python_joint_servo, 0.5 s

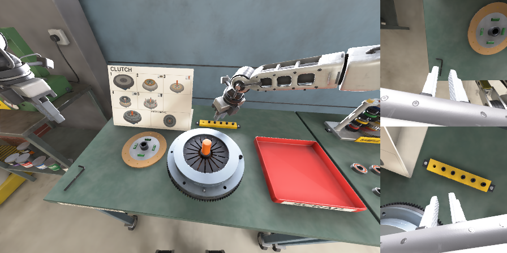R joints 104 30 -120 88 -86 51 29, 553 -130 121, 29 15 -95, 46 -89 0, 22. L joints 76 72 -59 95 -93 108 1, 419 420 232, 0 -1 -100, -34 -94 1, 22. Torso joints 465. Base. Head 0 45. Camera 121 0 490, 71 0 -71, 0 -100 0
right.servo_j([1.815, 0.532, -2.101, 1.533, -1.503, 0.889, 0.512])
right.gripper.move(0.022)
left.servo_j([1.324, 1.258, -1.024, 1.652, -1.616, 1.890, 0.021])
left.gripper.move(0.022)
torso.move(0.465)
base.move(0.000, 0.000, 0.000)
head.move(0.001, 0.786)

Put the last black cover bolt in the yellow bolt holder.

right.servo_j([1.938, 1.020, -2.072, 2.054, -1.415, 0.935, -0.180])
left.servo_j([1.324, 1.258, -1.024, 1.653, -1.617, 1.889, 0.022])
